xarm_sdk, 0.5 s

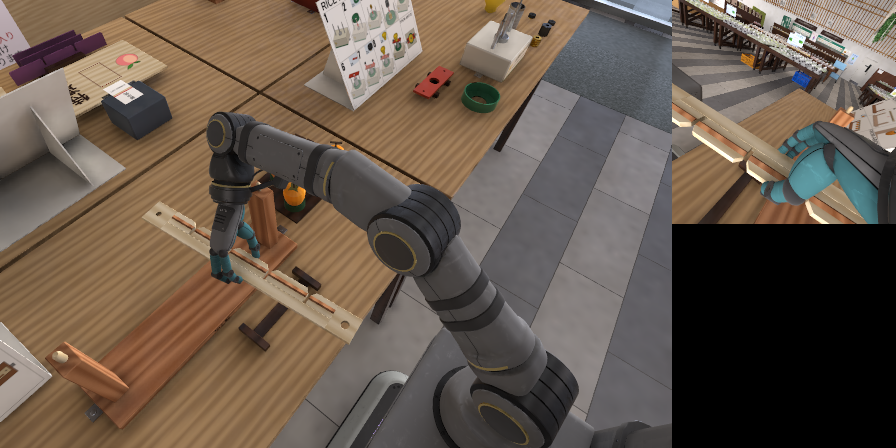R 498 71 170, -34 -5 -94, -12 99 0, 39, tips 13 14 104, 17 65 105, 3 65 105. Base. Camera 213 255 757, 30 -49 -82, -80 -60 6
arm.set_servo_cartesian([497.8, 70.9, 169.9, -179.7, -20.2, -173.3])
arm.set_gripper_position(408)
arm.move_thumb(12.8, 13.8, 104.3)
arm.move_index(17.2, 64.9, 105.2)
arm.move_middle(3.3, 65.4, 105.1)
base.move(0.0, 0.0, 0.0)

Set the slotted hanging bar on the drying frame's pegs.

arm.set_servo_cartesian([523.3, 88.8, 213.9, -180.0, -19.9, -214.6])
arm.set_gripper_position(251)
arm.move_thumb(13.8, 32.7, 100.3)
arm.move_index(16.9, 52.2, 103.1)
arm.move_middle(3.5, 57.7, 103.3)
base.move(0.1, 0.0, 0.0)
